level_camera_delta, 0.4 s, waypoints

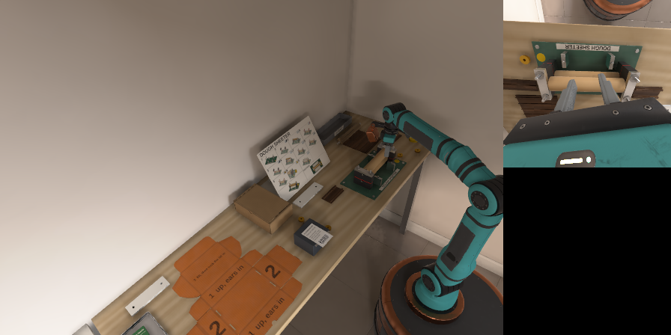R 545 1094 1309, 0 100 -1, -48 -1 -88, 41. Base. Camera 1269, -8 64 76, 99 13 0

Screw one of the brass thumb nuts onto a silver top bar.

R634542599501447499500 B500500500
